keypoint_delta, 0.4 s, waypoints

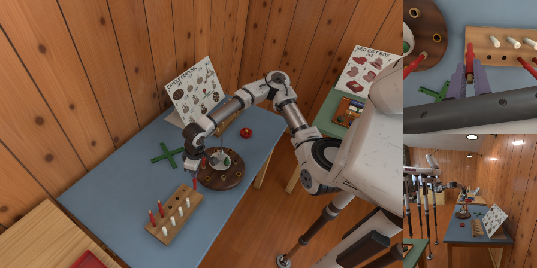R -22 794 549, -1 100 0, -32 0 -95, 13. Base. Camera 990, 0 72 70, 100 0 0

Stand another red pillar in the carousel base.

R597500559503501484502501512 B500500500
